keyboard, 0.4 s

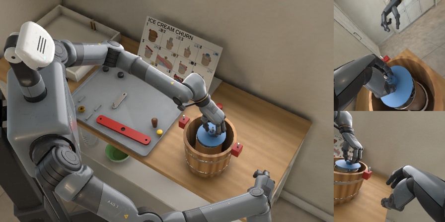R 283 1329 683, -7 87 48, 52 -38 76, 39, tips 17 19 124, 26 75 125, 6 75 124, -13 40 67. L 150 1355 932, 0 100 -3, -83 1 56, 21, tips 17 -28 123, 25 -66 125, 6 -65 124, -14 -42 57. Base. Camera 1572, -2 79 61, 100 2 0

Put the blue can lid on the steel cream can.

L> a5 f17 w3 x15 thumb -1 0 0 ring 0 -1 0
